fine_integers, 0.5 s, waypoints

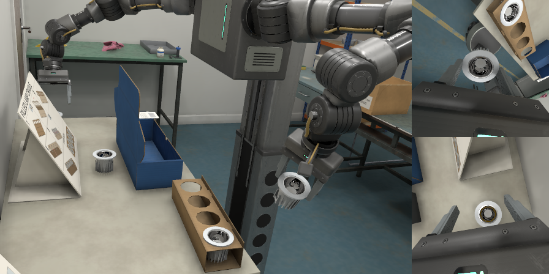R 579 -425 121, 1 51 -86, 100 -4 -1, 96. L 123 518 236, -9 -39 -92, 50 -81 30, 73. Base. Camera 635 1124 633, -39 -84 -38, -92 38 11
57932,-42516,12059,-19585,-18851,-5232,9646,12273,51809,23642,26746,6926,-2620,7300,0,0,0

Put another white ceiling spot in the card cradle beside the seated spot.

58179,-44853,11510,-23811,-13394,-7707,9646,24253,50621,19424,27832,-1110,-513,6735,5,0,1
